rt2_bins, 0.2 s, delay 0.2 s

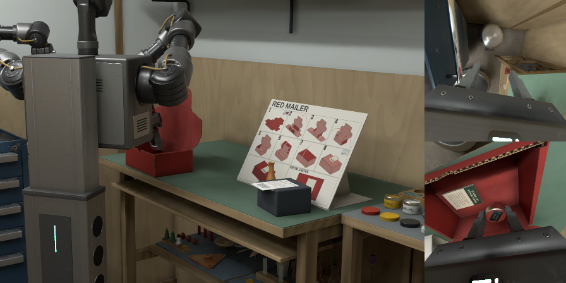R 403 -71 79, 23 -21 -95, 66 75 -1, 42. L 436 379 205, 26 1 -97, 68 -71 18, 64. Base. Camera -1695 -981 530, 93 31 -19, 31 -95 0

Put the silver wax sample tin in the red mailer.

0 128 128 120 128 128 128 127 128 128 128 128 128 128 106 128 128 128
